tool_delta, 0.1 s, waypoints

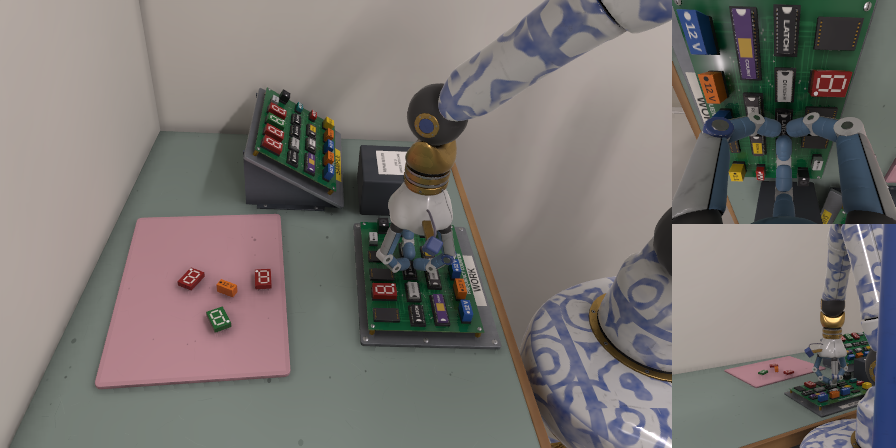R 144 559 600, 1 100 0, -88 1 47, 9, tips 0 -12 133, 11 6 133, -12 7 132. Base. Camera 594, 4 63 78, 100 -6 0

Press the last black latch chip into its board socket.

R500500504499500499491t500504498i494497497m505497497 B500500500
